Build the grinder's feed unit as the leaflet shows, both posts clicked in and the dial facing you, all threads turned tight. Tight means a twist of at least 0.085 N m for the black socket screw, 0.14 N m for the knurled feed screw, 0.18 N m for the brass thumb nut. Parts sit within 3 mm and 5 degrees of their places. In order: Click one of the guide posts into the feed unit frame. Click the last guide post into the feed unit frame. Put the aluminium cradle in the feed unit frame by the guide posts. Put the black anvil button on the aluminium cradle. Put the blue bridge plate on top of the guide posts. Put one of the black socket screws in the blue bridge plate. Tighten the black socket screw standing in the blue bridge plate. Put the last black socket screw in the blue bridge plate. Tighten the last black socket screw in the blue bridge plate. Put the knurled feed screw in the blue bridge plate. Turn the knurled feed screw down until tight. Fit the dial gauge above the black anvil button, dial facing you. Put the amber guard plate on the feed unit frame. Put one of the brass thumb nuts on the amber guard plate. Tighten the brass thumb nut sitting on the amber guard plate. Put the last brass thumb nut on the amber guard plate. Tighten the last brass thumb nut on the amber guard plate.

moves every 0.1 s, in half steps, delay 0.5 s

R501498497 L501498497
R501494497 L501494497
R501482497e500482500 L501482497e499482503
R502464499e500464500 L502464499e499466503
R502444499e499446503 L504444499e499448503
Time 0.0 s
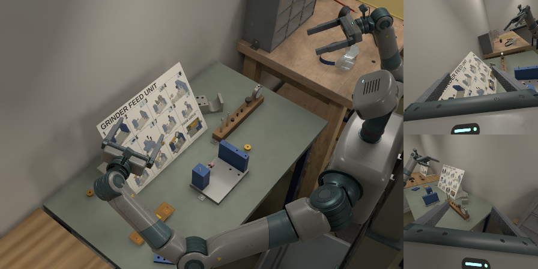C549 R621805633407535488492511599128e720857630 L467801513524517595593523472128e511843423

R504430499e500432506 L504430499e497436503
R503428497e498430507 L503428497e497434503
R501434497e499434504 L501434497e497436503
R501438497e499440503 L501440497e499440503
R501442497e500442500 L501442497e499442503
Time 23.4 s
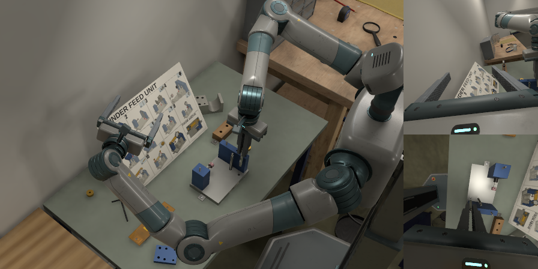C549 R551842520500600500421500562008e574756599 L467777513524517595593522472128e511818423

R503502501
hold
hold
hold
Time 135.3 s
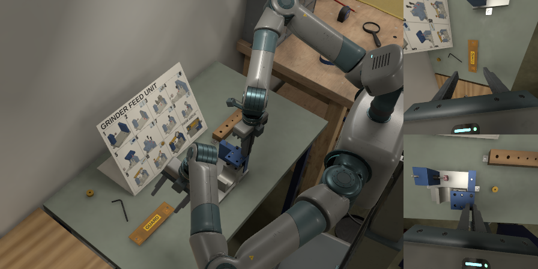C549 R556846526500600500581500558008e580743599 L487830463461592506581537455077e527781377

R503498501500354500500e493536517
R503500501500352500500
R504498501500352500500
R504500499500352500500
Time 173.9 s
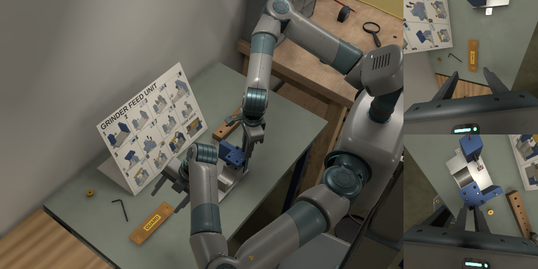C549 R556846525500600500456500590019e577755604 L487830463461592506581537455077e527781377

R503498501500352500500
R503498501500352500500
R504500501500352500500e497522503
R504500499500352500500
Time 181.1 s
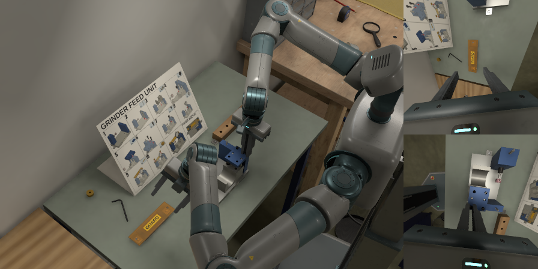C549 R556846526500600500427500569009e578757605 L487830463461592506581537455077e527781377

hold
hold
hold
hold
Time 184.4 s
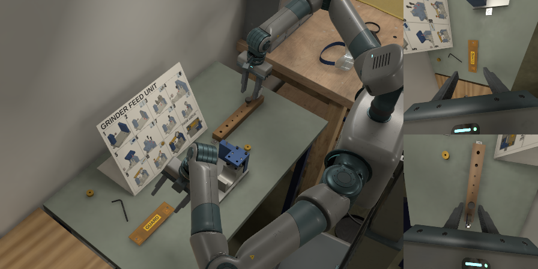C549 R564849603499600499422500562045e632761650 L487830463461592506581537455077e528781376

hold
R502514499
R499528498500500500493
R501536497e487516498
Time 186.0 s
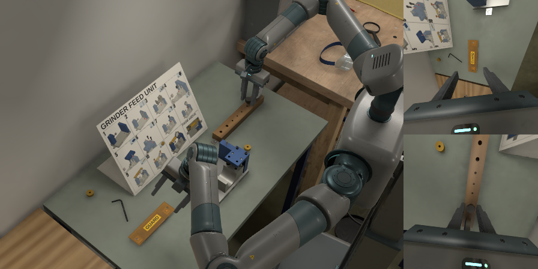C549 R564859604500600500421500562030e630766651 L487830463461592506581537455077e528781376

R502478499
R502454499
R503418495
R502394487
R497380465e491434480
R491382442
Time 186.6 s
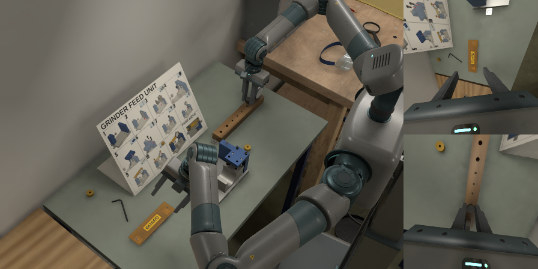C549 R564859604500600500421500562025e630766651 L487830463461592506581537455077e528781376

R485400412
R482422390
R480448372e413450441
R478464364e403456431
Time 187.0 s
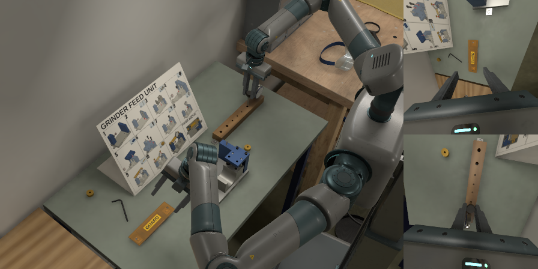C549 R563845602500600500421500562025e632759650 L488830463461592505581537455077e528781376

R478476360e399460424
R478480358e399466420
R478482358e399470414
R478482360e404472408
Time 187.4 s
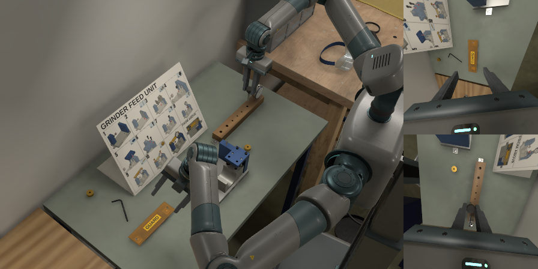C549 R560831587500600500421500562025e623749643 L487830463461592505581537455077e527781376

R478480360
R478480360
R478480358
R478482360
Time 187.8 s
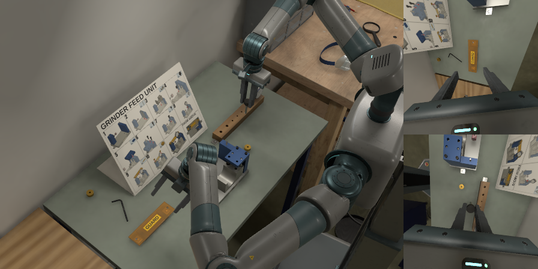C549 R557828568500600500421500562025e611744634 L487830463461592505581537455077e527781376

R479482362e427482383
R479488368
R483506394
R489526423
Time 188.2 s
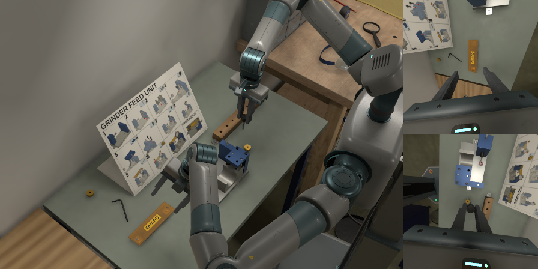C549 R553825545500600500421500562025e596739619 L487830463461592505581537455077e527781376

R496536457
R500536481
R503528495
R504522499
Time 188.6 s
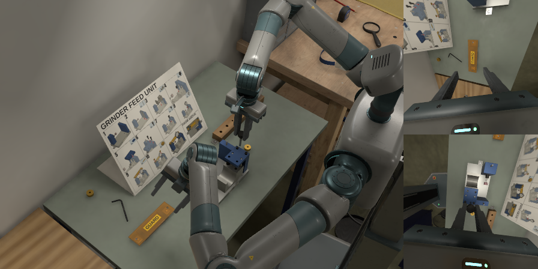C549 R548823522501600500421500562025e582736597 L487830463461592506581537455077e527781377

R504514501
hold
hold
hold
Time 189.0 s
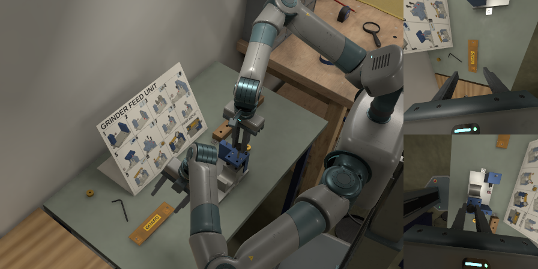C549 R547829516500600500421500562025e578739593 L487830463461592505581537455077e527781377

hold
hold
hold
R503502501
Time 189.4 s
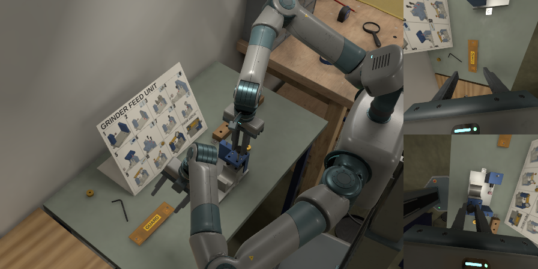C549 R548831516500600500421500562025e578740593 L487830463461592506581537455077e527781377

R503506501
R503512501
R503512501
R503514501
R503512501
R503514501
R503514501
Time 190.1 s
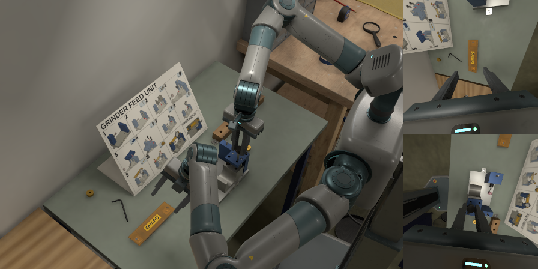C549 R547832516500600500421500562025e577741593 L487830463461592506581537455077e527781377

R503514501
R503514501
R504512501
R504512501
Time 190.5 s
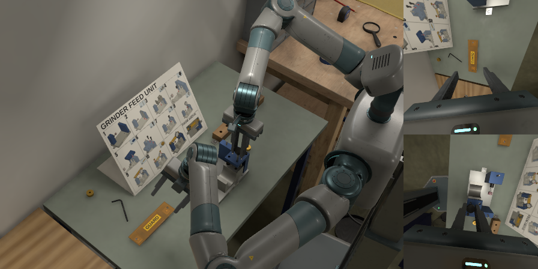C549 R547834517500600500421500562025e577742593 L487830463461592506581537455077e527781377

R504512501
R503514501
R503514501
R503514501
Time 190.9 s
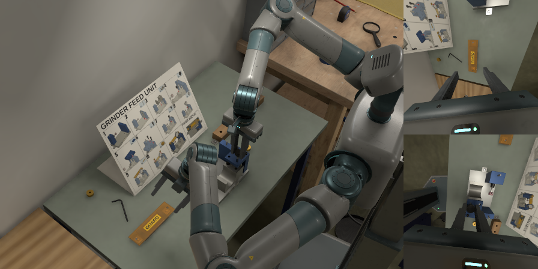C549 R547837517500600500421500562025e576743593 L487830463461592506581537455077e527781377

R503512501
R503512501
R503512501
R504514501
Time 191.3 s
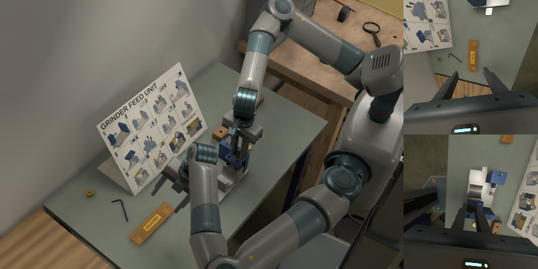C549 R547839517500600500421500562025e575745592 L487830463461592506581537455077e527781377

R504514501
R504512501
R502508499e497500491
Re497500491
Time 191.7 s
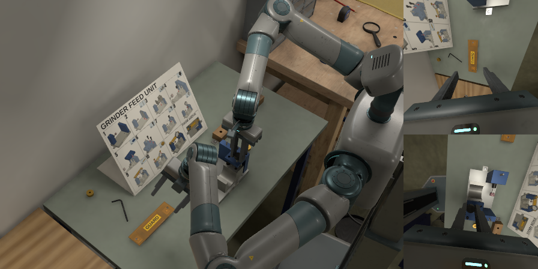C549 R547841517500600500421500562025e575746592 L487830463461592506581537455077e527781377

R503498501e497504499
Re498506501
hold
hold
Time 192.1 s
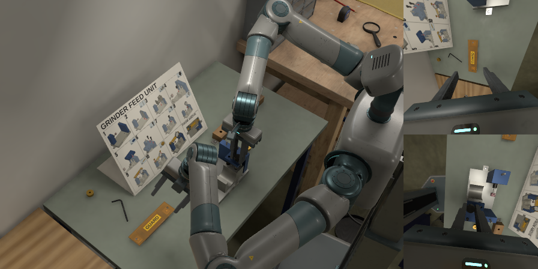C549 R547843517500600500421500562025e574747592 L487830463461592506581537455077e527781377

hold
hold
R503498501501540502500
R503498501501578502500
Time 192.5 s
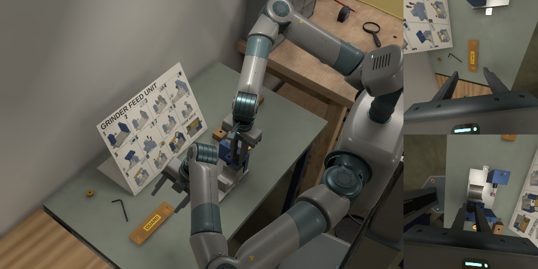C549 R547843517500600500421500562025e575746592 L487830463461592506581537455077e527781377

R503498501501612502500
R503498501501624502500
R503498501501628502500
R503498503501630502500
R503498503501630502500e509458472
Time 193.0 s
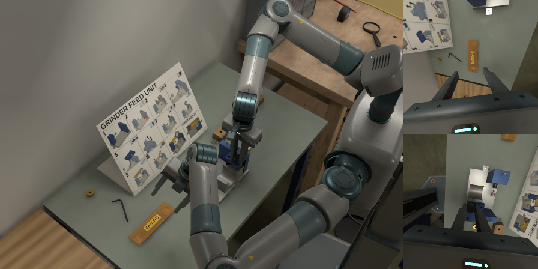C549 R547843517500600500427500568025e575745592 L487830463461592506581537455077e527781377

R503498503503630501500
R503498503503630501500
R505498503503632501500
R505498503503632501500e512452460
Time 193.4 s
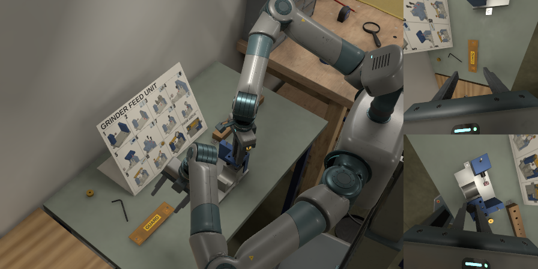C549 R547843517500600500475500597025e576742590 L487830463461592506581537455077e527781377

R505498503503618501500
R505498503503548501500
R505498503500468500510
R505498503499402498500e487540530
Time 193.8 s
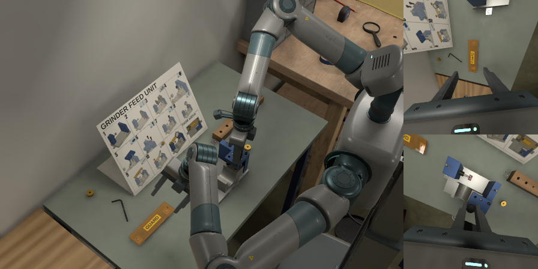C549 R547843517500600500551500586025e578733585 L487830463461592506581537455077e527781377

R503498501499370498500
R503500501500358500500
R502498499500356500500
R502498499500354500500
